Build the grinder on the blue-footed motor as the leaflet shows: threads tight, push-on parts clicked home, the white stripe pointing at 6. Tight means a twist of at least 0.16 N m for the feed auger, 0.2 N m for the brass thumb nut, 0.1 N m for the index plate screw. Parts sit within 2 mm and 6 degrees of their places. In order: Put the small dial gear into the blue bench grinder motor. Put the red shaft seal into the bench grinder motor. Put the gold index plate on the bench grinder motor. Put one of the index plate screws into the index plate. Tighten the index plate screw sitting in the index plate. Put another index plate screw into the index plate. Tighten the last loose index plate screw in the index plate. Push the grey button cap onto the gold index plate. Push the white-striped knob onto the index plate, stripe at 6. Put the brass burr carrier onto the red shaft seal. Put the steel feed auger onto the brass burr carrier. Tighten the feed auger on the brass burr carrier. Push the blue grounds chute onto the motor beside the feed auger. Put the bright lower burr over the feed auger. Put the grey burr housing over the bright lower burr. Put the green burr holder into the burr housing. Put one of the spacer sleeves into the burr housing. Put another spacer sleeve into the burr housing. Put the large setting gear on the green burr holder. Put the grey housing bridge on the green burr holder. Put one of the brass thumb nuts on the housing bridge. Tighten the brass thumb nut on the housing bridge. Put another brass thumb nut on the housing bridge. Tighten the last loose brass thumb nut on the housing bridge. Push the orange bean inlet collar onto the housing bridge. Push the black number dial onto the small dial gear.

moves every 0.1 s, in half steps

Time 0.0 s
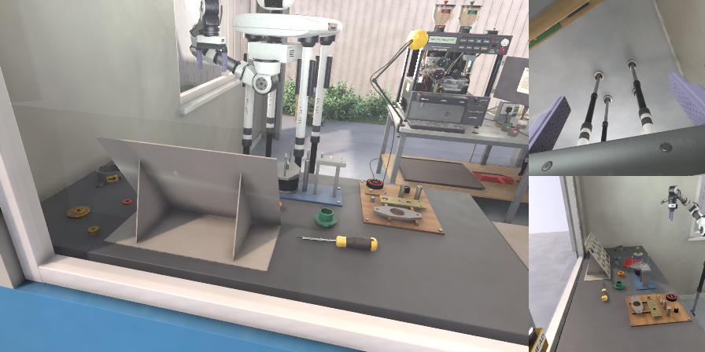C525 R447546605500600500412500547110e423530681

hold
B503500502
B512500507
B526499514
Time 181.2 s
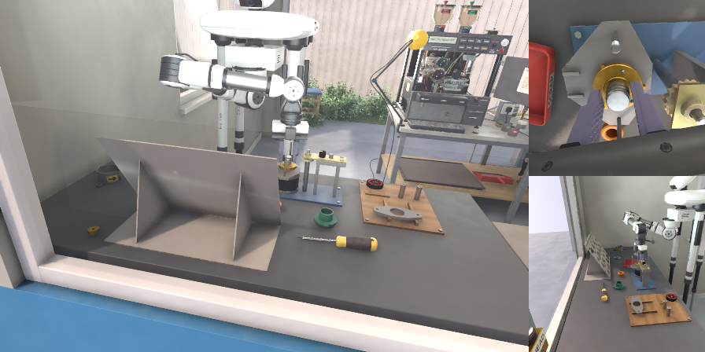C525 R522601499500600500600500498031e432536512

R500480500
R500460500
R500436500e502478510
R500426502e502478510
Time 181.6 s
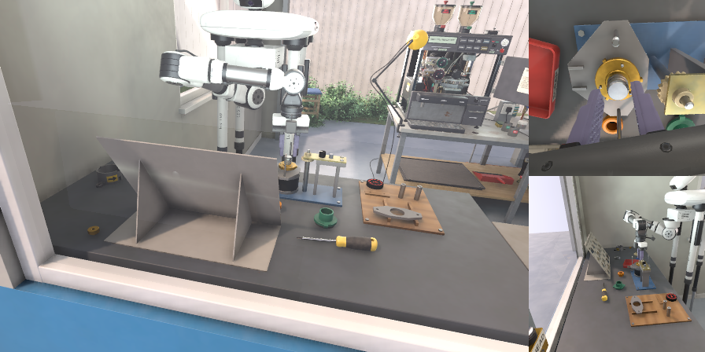C525 R522596499500600500600500498031e432533513

R500434500
R500452500
R500472500
R500484500
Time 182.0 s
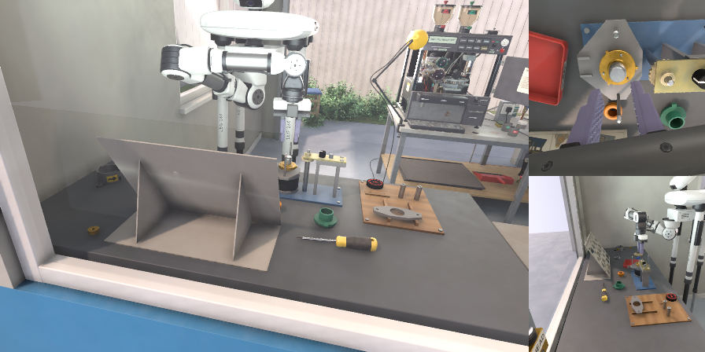C525 R522583499500600500600500498031e433529515

hold
hold
hold
B496502500
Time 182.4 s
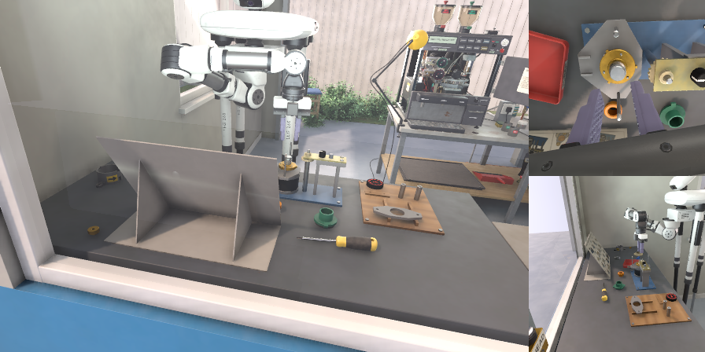C525 R522582499500600500600500498031e433529515

B485507500
B470513500
B460518500
B458519500
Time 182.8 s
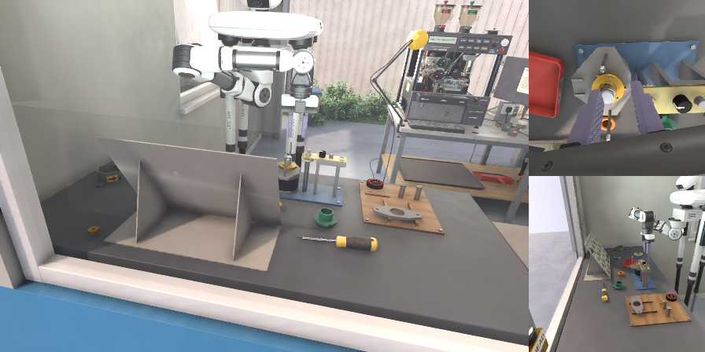C525 R530582510500600500600500498031e439529523

B467515500
B483508500
hold
hold
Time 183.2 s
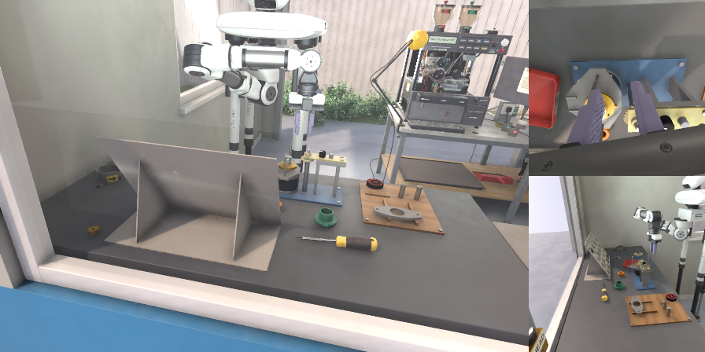C525 R534582515500600500600500498031e446529531

hold
hold
hold
hold
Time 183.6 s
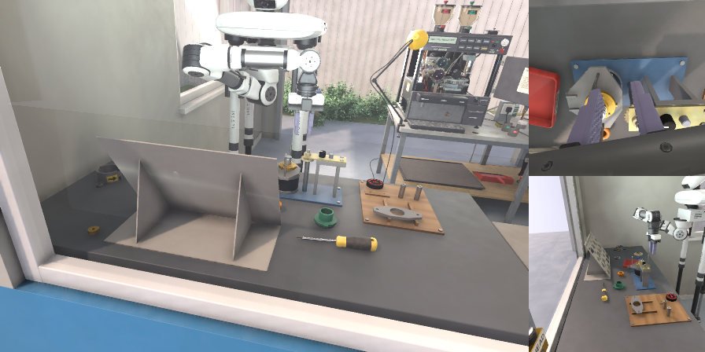C525 R534582515500600500600500498031e445529531

R496484499500496500500
R487468498500490500500
R468472492500476500500
R446492486500460500500
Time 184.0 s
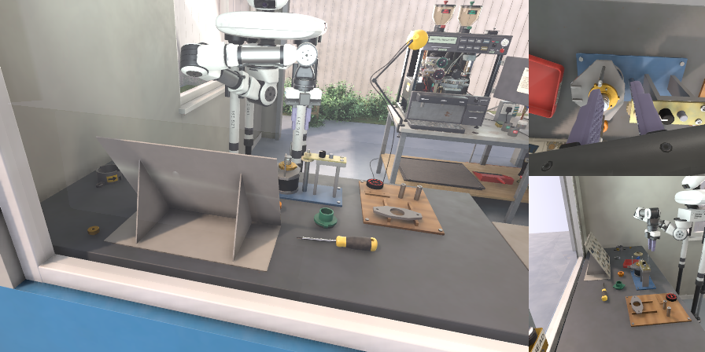C525 R531578515500600500600500507031e443529532

R419518479500442500500
R399536474500426500500e425566547
R387546473500416500500e423558566
R383548475500410502507e426536581
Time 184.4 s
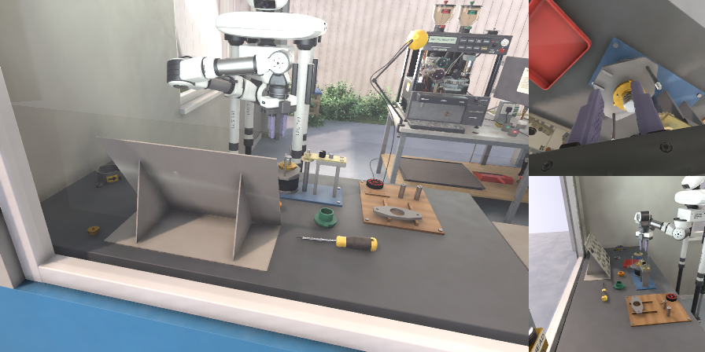C525 R509585509501600500581499559031e429541542

R383550484498408502500e431542586
R383548496498408500500e441532595
R383550508500408500500e442540603
R384548520500408502500e451534607
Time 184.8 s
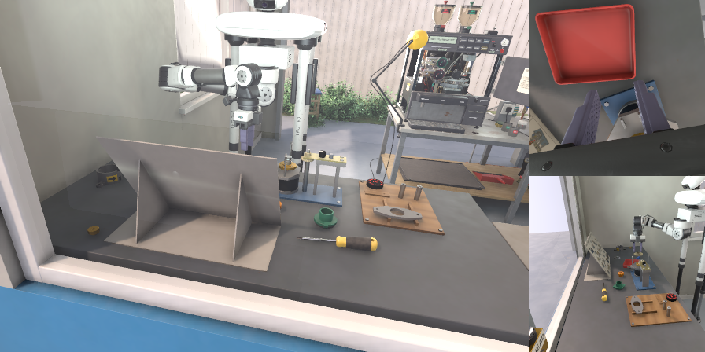C525 R489594508501600500537500593038e416549561

R388548533500408502500e457532616
R388548544500410502500
R390548553500410500500
R395548557500412500500e484544631
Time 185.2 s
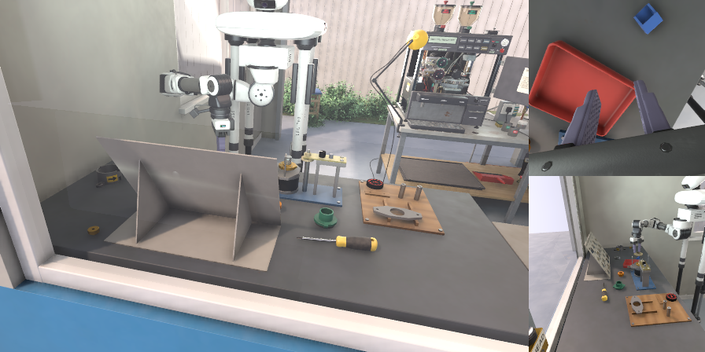C525 R463605518501600500467500594038e409559586

R405548555500418502500e496514621
R418548548500430502500e503514603
R445546531500454502500e504524564
R470544516500476500500
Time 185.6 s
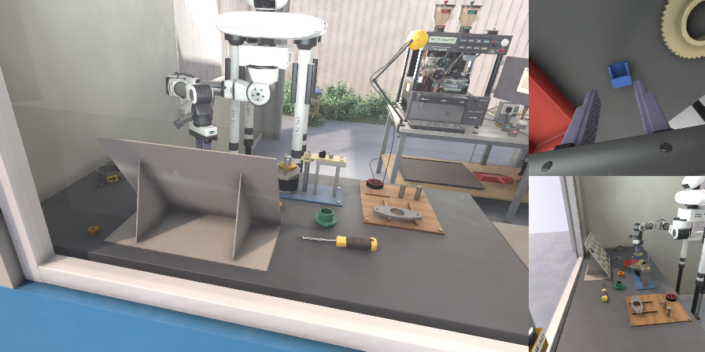C525 R449615526500600500431500573038e409564607

R491532504500490500500
R496516501
R500506500
hold
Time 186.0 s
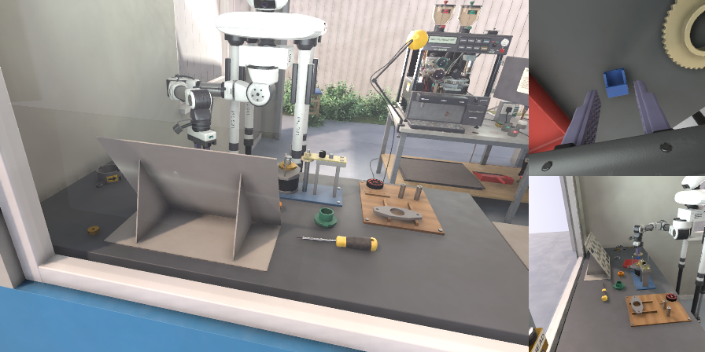C525 R448618527500600500429500571038e409566609

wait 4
R500500498
hold
hold
hold
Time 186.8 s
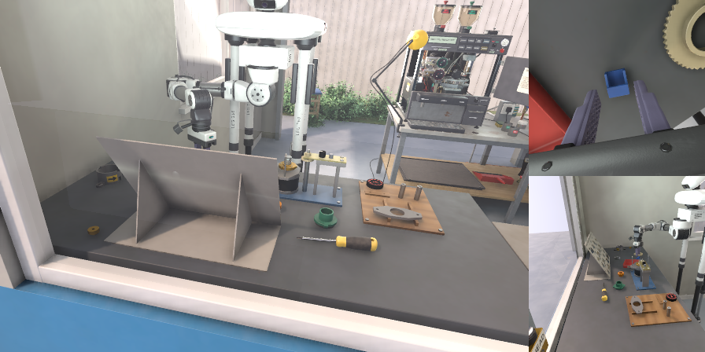C525 R448618526500600500429500571038e409566608

R502514502
R504526501
R502532502
R500528502
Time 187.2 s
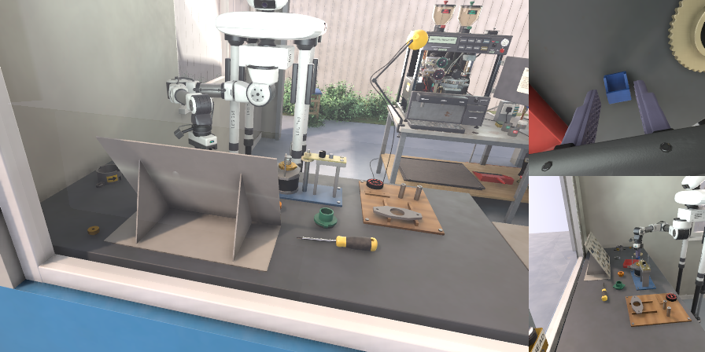C525 R448623527500600500429500571038e409568608

R500520500
R500512500
R500506500
hold
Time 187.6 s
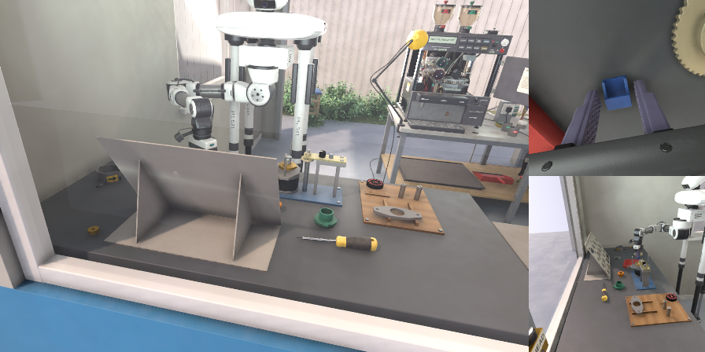C525 R448625527500600500429500571038e409569609

hold
R500500500500500502471
hold
hold
hold
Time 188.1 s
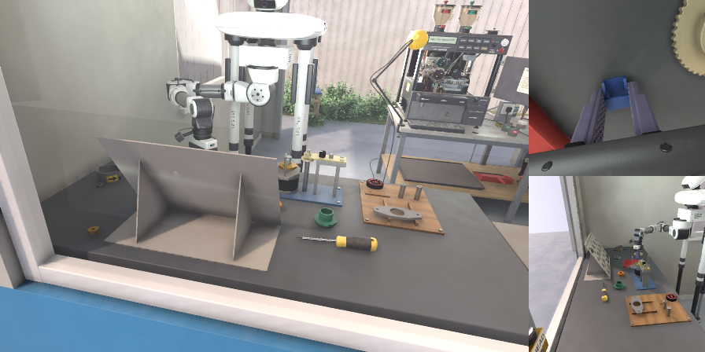C525 R448625527500600500429500571025e409569608

hold
hold
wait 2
R502478500
R509456496500504500500
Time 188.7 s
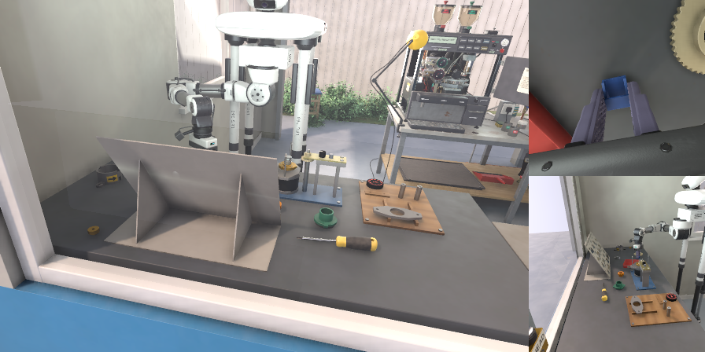C525 R449623527500600500429500571025e409568608

R532442486500514500500
R558444475500528498500
R589452463500542498500
R611460452500552500500
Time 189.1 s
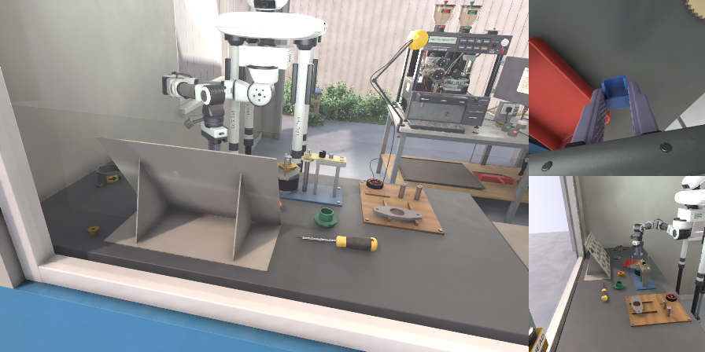C525 R462612521500600500447500585025e408562597

R624464448500556500500
R628464447500558498500
R628464447500560498500
R626464448500560498500
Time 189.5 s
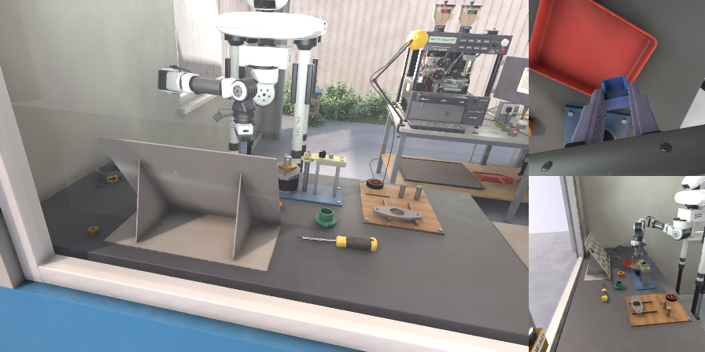C525 R488605510499600500486499599025e413552567

R617468451500556498500
R604472458500550498500
R577486467500538498500
R553498478498524498500
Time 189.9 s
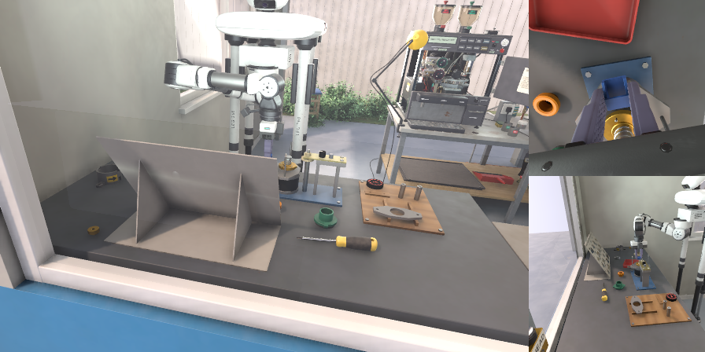C525 R506600503500600501515499599025e426543545

R526508489498512500500
R509510496
R500508498500502500500
hold
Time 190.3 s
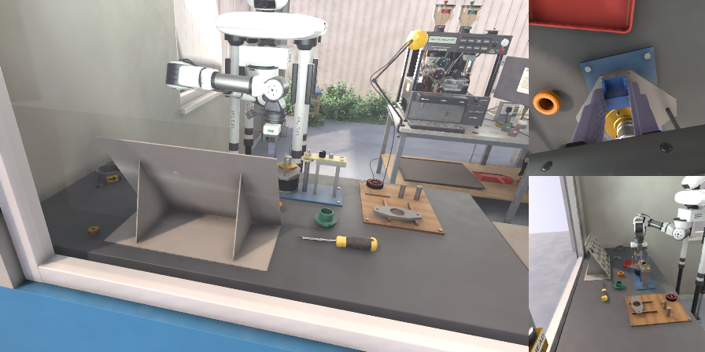C525 R509602501500600500520500598025e428543542

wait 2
R500502500
R500504500
R502508498
R502510500
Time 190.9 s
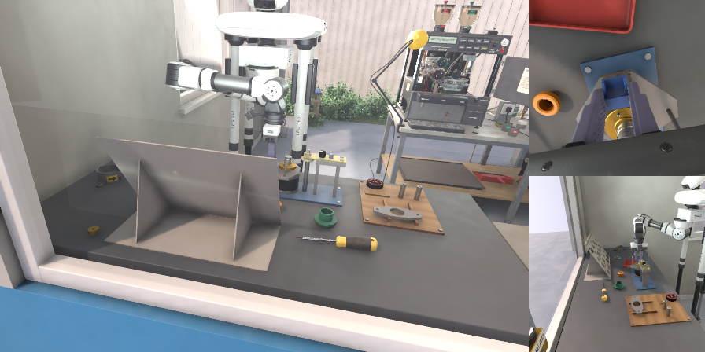C525 R509603501500600500521500598025e428543542

R500510500
R500508500
R500506500
hold
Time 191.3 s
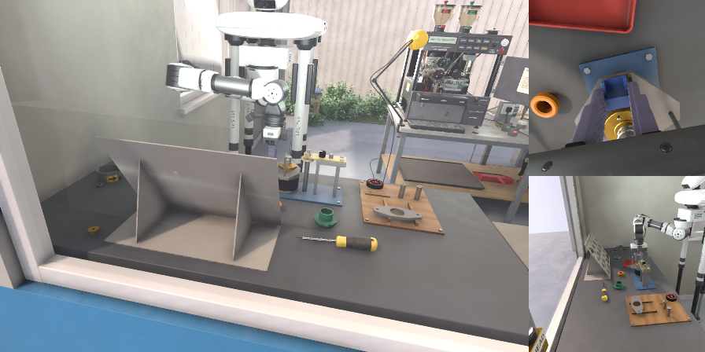C525 R509604501500600500521500598025e428544541

R500504502
R501504504
hold
R501504504
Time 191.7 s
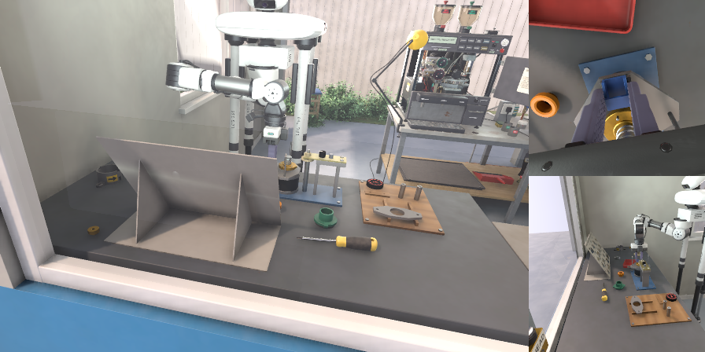C525 R509604502499600499521501598025e428544541

hold
R500506502
R500506498
hold
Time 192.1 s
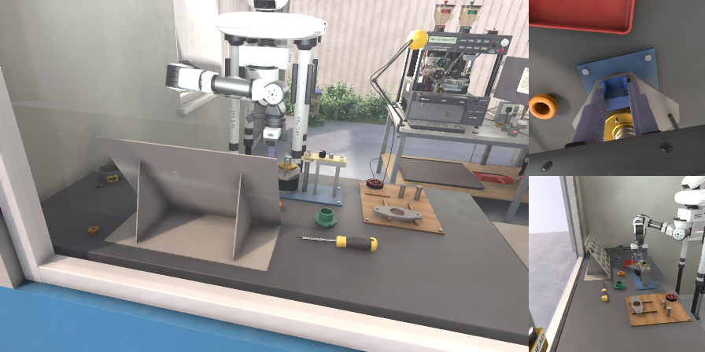C525 R509605502500600500521500598025e428545541

R500502498
R500502498
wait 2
R500508498
R500514498
R500516498
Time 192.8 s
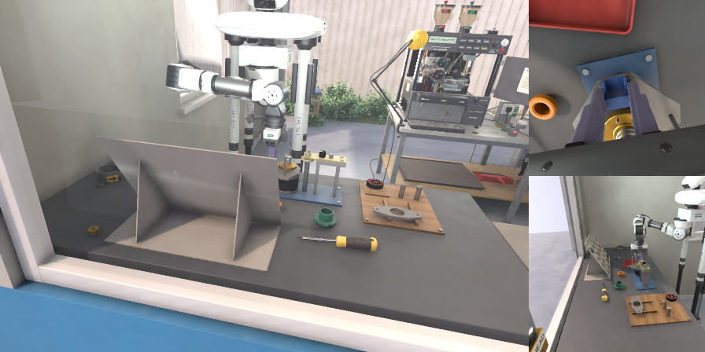C525 R509605502500600500521500598025e428545541

R500518498
R500518498
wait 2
R500510498e496512501
R500504498
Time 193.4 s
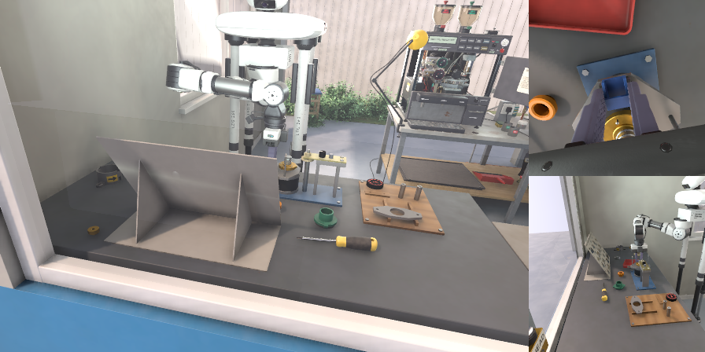C525 R509606502499600500521500598025e428545541

R500500498
R502496498
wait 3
R500498498
R500500498500500498510
R500500498500500498507
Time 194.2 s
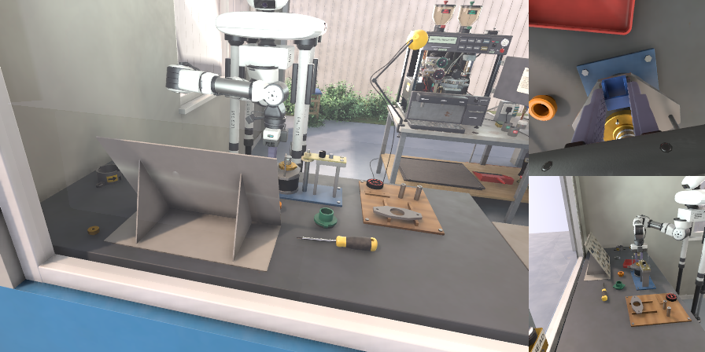C525 R509606502500600501521500598025e428546541

hold
hold
hold
hold
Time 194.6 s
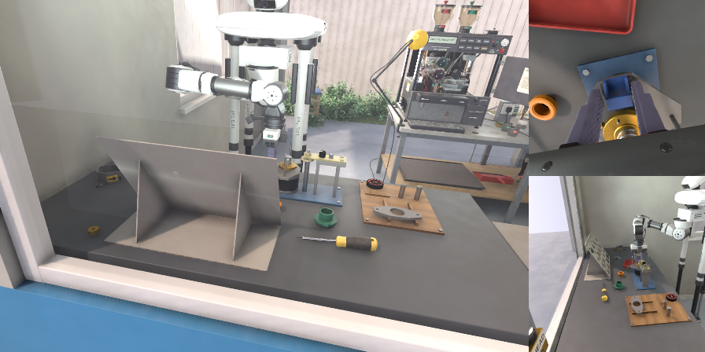C525 R509606501500600500521500598032e428546541

hold
hold
R500480500
R496460499
R477454494
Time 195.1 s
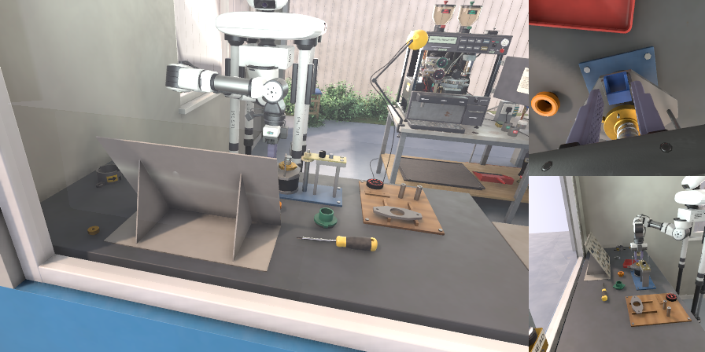C525 R509602501500600500521500598032e428544542

R451466491500502500500
R419492483500506500500
R396514477500508500500
R377528474500508502500
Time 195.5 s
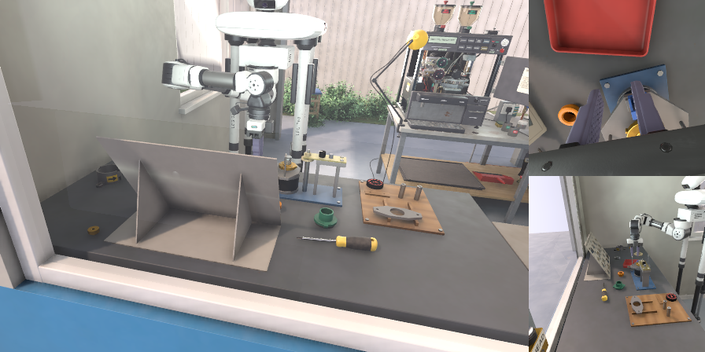C525 R498598499501600500523500597032e421545552

R371530474500508502538
R368530472500508500500
R368528472500508500500
R368528472498508502500
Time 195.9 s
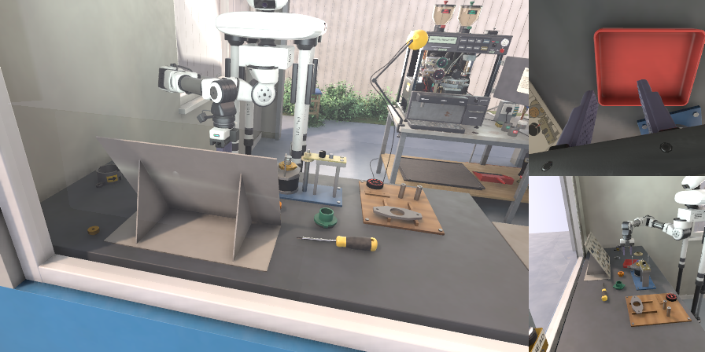C525 R471604493501600500528500596045e414550565

R370530472498506502500
R370530472500506502500
R370530472500508500500
R381530474500508500500
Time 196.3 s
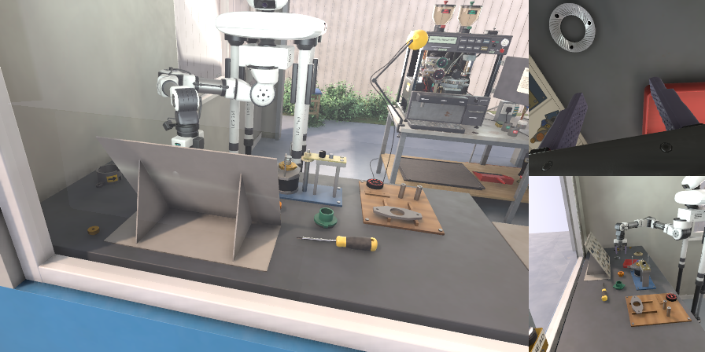C525 R442611487501600500534499594070e411555572

R396532477498506502500
R430536485498504502500
R462540491
R485532495
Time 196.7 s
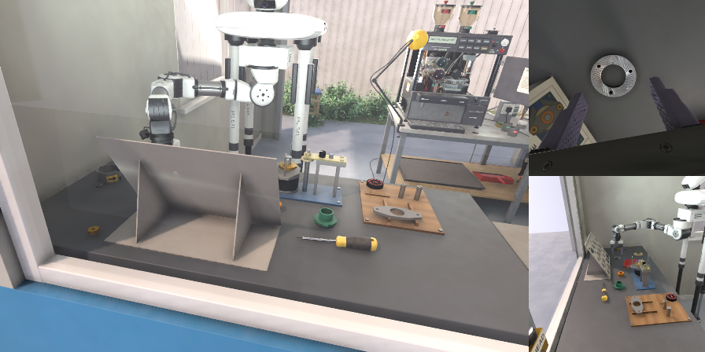C525 R426618484500600500537500593070e411559573

R495520497
hold
hold
hold
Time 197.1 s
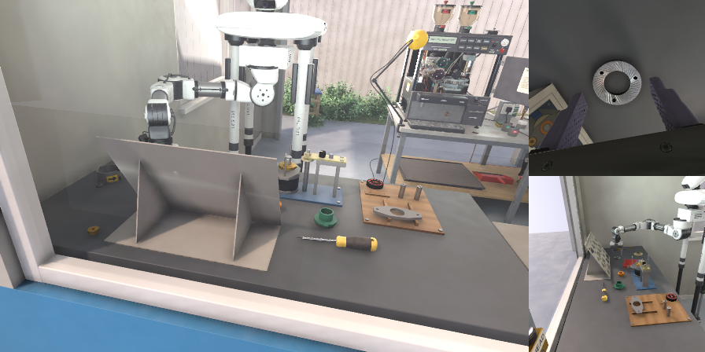C525 R425621483500600500537500593070e411560573

hold
R500512500
R500524500
R500530500
R500526500
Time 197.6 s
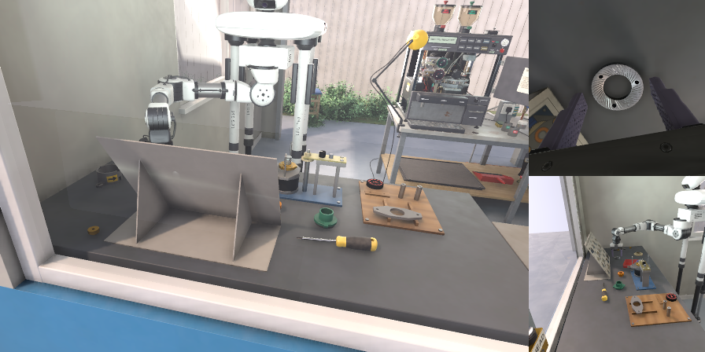C525 R425624483500600500537500593070e411561573

R500518500
R500510500
hold
hold
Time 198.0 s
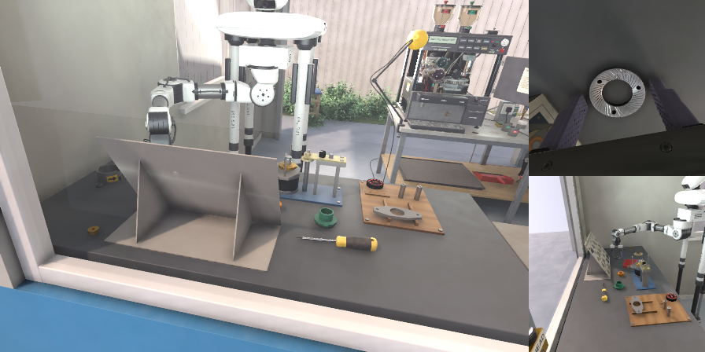C525 R425627483500600500537500593070e411563573

R500500500500500500470
hold
hold
hold
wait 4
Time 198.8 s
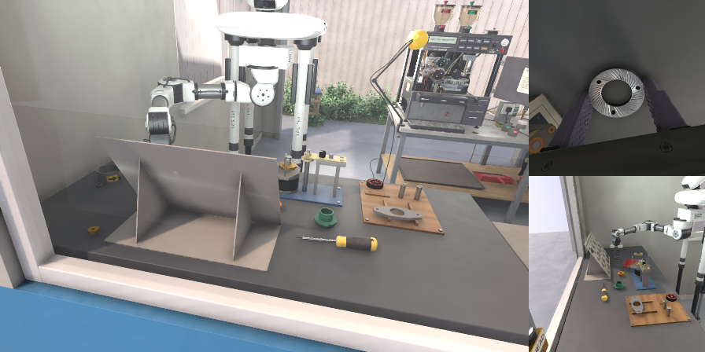C525 R425627483500600500537500593057e411563573

R502480502e500494500
R509458502e500488500
R529442505500502500500e500476502
R556440508500504500500
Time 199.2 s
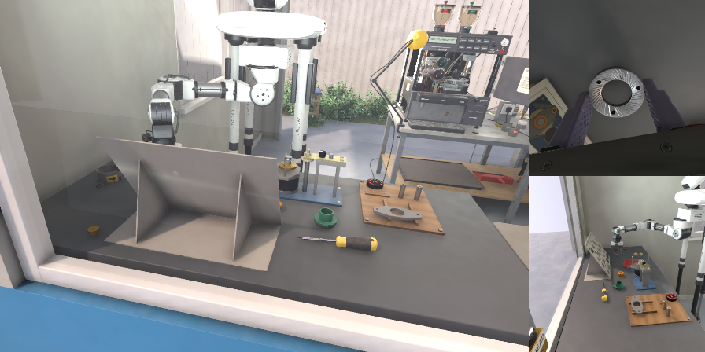C525 R429619484500600500538500593057e411560573

R590446511500506500500
R613454517500508500500
R626462521502508500500
R628462521502508498500
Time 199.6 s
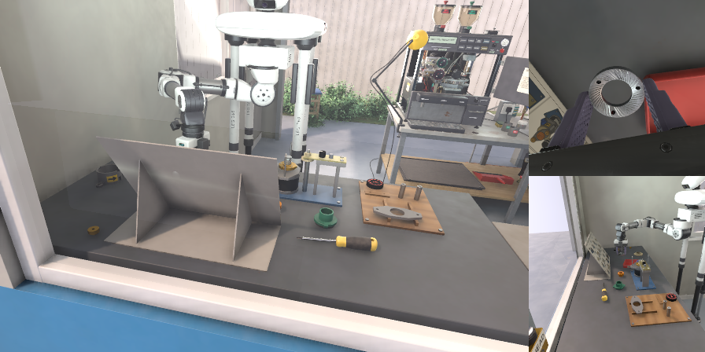C525 R448610487499600500542501591057e412554570

R630460520502508498500
R630460520500508498500
R630462520500510500500
R628462521500510500500
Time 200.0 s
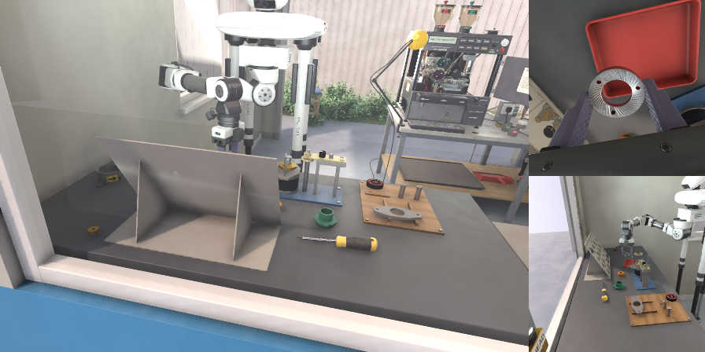C525 R478602492499600500548500587057e416548560

R628462520500508500500
R628460521500508498500
R630460520502508498500
R626462519502508498500e563470425
